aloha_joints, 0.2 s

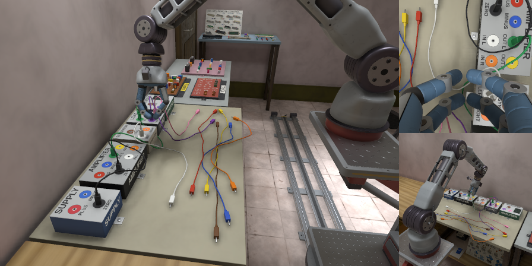R joints 2 44 85 22 56 -21, 884 50 154, -4 31 -95, 100 9 -1, 4, tips 18 -11 145, 18 9 145, -18 9 145, -18 -9 145. Torso joints 467. Base. Camera 659 776 514, 9 -86 -49, -99 -11 2
[0.042, 0.775, 1.484, 0.377, 0.972, -0.359, 0.03, 0.018, -0.011, 0.145, 0.018, 0.009, 0.145, -0.018, 0.009, 0.145, -0.018, -0.009, 0.145, 0.467, 0.000, 0.000, 0.000]

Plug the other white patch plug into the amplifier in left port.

[0.048, 0.776, 1.542, 0.582, 0.999, -0.501, 0.10, 0.018, -0.014, 0.147, 0.018, 0.014, 0.146, -0.018, 0.014, 0.147, -0.018, -0.014, 0.147, 0.467, 0.000, 0.000, 0.000]
